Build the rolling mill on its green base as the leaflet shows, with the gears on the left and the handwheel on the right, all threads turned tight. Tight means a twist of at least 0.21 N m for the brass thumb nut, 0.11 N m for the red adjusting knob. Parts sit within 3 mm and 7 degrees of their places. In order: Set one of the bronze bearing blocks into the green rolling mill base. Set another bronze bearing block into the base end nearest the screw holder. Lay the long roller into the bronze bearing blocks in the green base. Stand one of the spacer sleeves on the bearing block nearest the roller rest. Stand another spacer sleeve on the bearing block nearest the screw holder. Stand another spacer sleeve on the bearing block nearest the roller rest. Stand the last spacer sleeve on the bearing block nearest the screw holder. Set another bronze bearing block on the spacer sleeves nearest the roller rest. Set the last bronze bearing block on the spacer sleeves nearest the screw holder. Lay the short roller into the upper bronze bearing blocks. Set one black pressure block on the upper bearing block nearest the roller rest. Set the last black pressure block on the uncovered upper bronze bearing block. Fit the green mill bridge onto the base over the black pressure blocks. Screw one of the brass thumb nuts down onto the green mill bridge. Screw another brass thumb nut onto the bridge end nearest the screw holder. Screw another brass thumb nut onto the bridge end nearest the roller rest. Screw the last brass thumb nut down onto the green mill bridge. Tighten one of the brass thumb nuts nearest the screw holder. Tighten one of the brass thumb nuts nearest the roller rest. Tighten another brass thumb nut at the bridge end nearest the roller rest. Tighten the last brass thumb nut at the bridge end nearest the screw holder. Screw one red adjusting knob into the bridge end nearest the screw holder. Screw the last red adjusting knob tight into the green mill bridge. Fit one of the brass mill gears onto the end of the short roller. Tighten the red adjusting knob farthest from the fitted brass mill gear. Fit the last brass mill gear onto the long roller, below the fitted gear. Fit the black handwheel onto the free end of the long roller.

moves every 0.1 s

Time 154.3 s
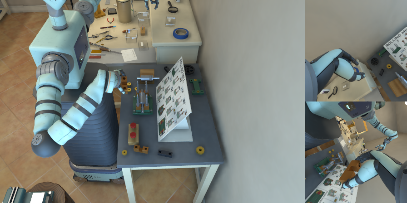C549 R467680435536591522479484597071t514497605i518580606m503581606e410668351 L498653557500600500401500488017t513481605i513440605m505464562e432632611

R502515549486461493500e585505527
R507517554488461496500e589514541
R510518555491462497500
R512520554494464498500t499526501i500481501
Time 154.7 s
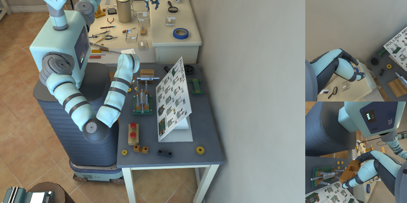C549 R470689459527592527428501569071t514497605i518580606m503581606e447673368 L499654557499600500401499488017t513481605i513440605m505464562e432632611

R514522552497466499500
R514524550499468499500
R515528547501470499500
R516532544502472500500
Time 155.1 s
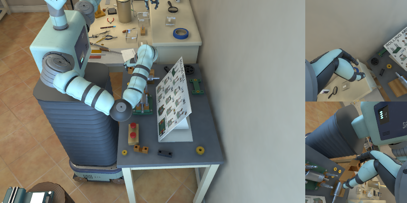C549 R477702482512593536404502527071t513498605i519581606m503581606e467679396 L498654557499600500401499488017t513481605i513440605m505464562e432632611

R515536538503476500500
R513539532503480500500
R510537523503485500500
R506533514502491500500
